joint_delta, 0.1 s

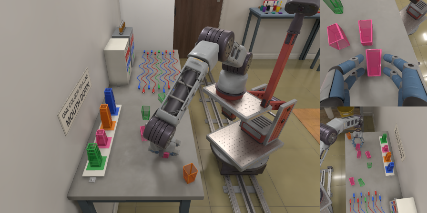R joints -24 55 67 -13 86 -112, 858 196 38, -33 -39 -86, -77 64 0, 44, tips 19 -30 147, 18 31 147, -18 31 147, -18 -31 147. Torso joints 382. Base. Camera 1152 667 680, -39 -69 -61, -87 50 0

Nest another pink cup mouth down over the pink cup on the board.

R501504507499489502491t500505500i500495500m500494500r500505500 B500500500
